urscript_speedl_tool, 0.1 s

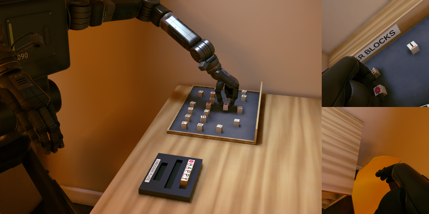R -251 374 697, 0 100 0, 81 0 -59, 96, tips 15 -12 123, 21 106 124, 4 106 125, -13 107 122, -28 104 102. L 251 580 1340, 0 100 0, -97 0 25, 6, tips 15 -31 124, 16 -60 125, 6 -43 74, -10 -40 66, -22 -39 59. Base. Camera 619, 0 41 91, 100 0 0

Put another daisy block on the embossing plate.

speedl(in_tool([0.000, 0.000, 0.000, 0.00, 0.00, 0.00]), a=5) # right
rq_move(0) # right
set_thumb([0.000, 0.000, 0.000]) # right
set_index([0.000, 0.000, 0.000]) # right
set_middle([0.000, 0.000, 0.000]) # right
set_ring([0.000, 0.000, 0.000]) # right
set_little([0.000, 0.000, 0.000]) # right
speedl(in_tool([0.133, 0.017, -0.085, 0.00, 0.00, 0.00]), a=5) # left
rq_move(255) # left
set_thumb([0.000, -0.019, -0.006]) # left
set_index([0.003, 0.016, -0.005]) # left
set_middle([0.000, 0.000, 0.000]) # left
set_ring([0.000, 0.000, 0.000]) # left
set_little([0.000, 0.000, 0.000]) # left
set_base([0.000, 0.000, 0.00])
